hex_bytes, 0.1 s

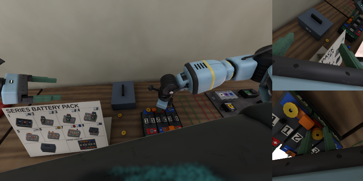R 145 489 280, 1 100 0, 42 -1 91, 26. L -340 280 257, 64 57 51, 62 1 -79, 110. Base. Camera 615, 0 75 66, 100 0 0

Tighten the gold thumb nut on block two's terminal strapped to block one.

8007FD7F47F67FA679A0F800800800800800800000800800800
